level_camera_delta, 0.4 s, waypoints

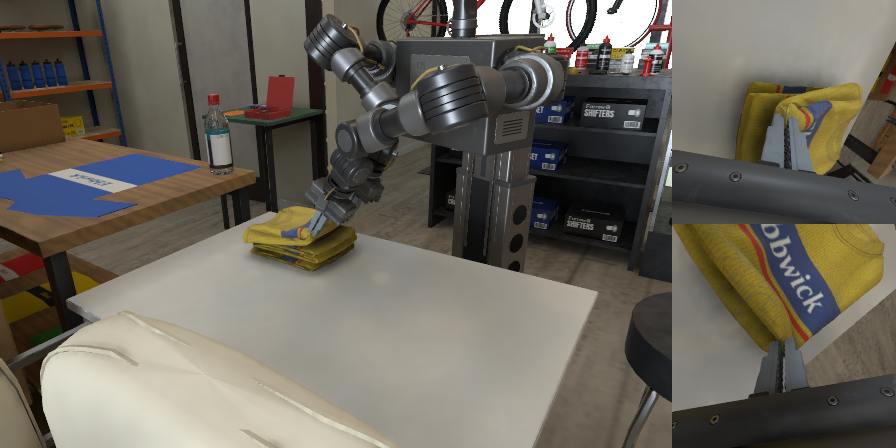R 22 449 1216, -36 90 25, -53 -42 74, 5. L -64 448 1093, -44 85 30, -69 -53 49, 4. Base. Camera 560, -1 37 93, 100 3 0

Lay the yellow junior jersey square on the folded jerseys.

R508514494500500500495 L508515494500500500496 B500500500
